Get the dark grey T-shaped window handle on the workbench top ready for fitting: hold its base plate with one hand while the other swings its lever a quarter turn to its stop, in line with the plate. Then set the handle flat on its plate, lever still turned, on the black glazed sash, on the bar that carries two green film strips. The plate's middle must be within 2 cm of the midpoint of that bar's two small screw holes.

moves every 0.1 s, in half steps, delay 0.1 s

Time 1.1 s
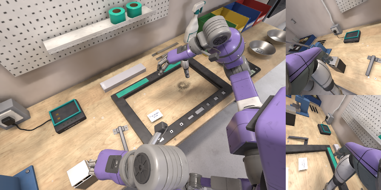C554 R533614361500600500401500517096t515488623i521606624m504606625r487607622e607619373 L483612272500600500599500483096t515512623i521394624m504394625r487393622e511585195

hold
R479508482502496501500t500506501i500494501m500494500r500494500
R449522452503490500500t500511501i500489501m500488500r500488500
R428532434506486500500t500511501i500488501m500488500r500488500
R422534428506484500500t500512500i500488500m500488500r500488500
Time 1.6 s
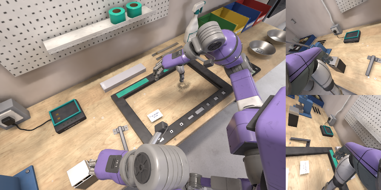C554 R526617355500600502401500512086t515496624i521596626m504597625r488597622e606616373 L483612272500600500599500483096t515512623i521394624m504394625r487393622e511585195

R422534426504482501500t500512500i500489500m500488500r500488500
R422534426503484503500t500512500i500490500m500488500r500488500
R423534427505484504500t500512500i500489500m500488500r500488500
R420536427506484502500t500501500i500498500m500497500r500495500
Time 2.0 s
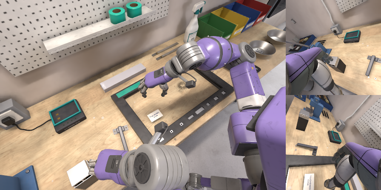C554 R510624340500600506400500500057t515511624i521583626m504582625r488582622e599601371 L483612272500600500599500483096t515512623i521394624m504394625r487393622e511585195

R422536428504484501500t501511499i500494499m500497499r500495500e427442473
R423538430504484501500t500501500i500497500m500497500
R428544434505482504500t500504500i500495500m500495500r500497500
R432550438505482504500t500509499i500494500m500497500
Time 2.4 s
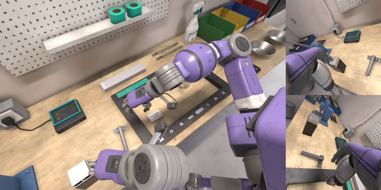C554 R493632325499599510401500488044t515518624i521576625m504577625r488576622e583587365 L483612272500600500599500483096t515512623i521394624m504394625r487393622e511585195

R437556442506482502500t501524494i500487497m500494498
R438562443506480502500t500503500i500498500m500498500
R444572448506478502500t499491502i500505501m500501501
R455586458506478502500
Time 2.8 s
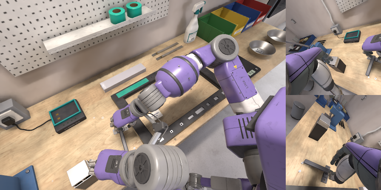C554 R480644313496599514403500474026t516530623i521569625m504572625r488575622e567583357 L483612272500600500599500483096t515512623i521394624m504394625r487393622e511585195

R471570475504484501500
R488534489502492501500
hold
hold
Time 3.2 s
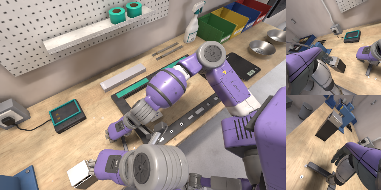C554 R475656308494598516406500465040t514519625i521574626m504574625r488575622e557586353 L483612272500600500599500483096t515512623i521394624m504394625r487393622e511585195

R500502500t501503500i500499500m500499500r500499500
R500520500t501507500i500494500m500495500r500495500e495512503
R501538498r500495500e490520505
R501544498t500506500i500494500m500495500r500495500
